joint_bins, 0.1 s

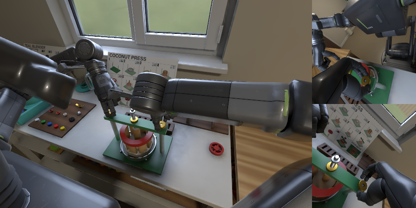R joints 146 41 -102 133 -94 80 -89, 424 -109 928, 0 -1 -100, 100 2 0, 34, tips 15 23 124, 24 71 125, 6 72 126, -10 40 66, -21 39 60. L joints 112 40 -75 100 132 -91 -61, 422 100 928, 1 -1 -100, 63 78 0, 21, tips 16 -29 124, 24 -65 125, 6 -65 125, -10 -43 56, -22 -42 51. Torso joints 127. Base. Camera 113 -221 1288, 71 29 -64, 35 -94 -4

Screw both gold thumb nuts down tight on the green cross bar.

120 141 129 124 137 106 77 90 128 128 128 128 128 128 128 128 128 128 128 128 128 128 128 126 116 127 118 129 107 98 17 128 128 128 128 128 128 128 128 128 128 128 128 128 128 128 130 128 128 128
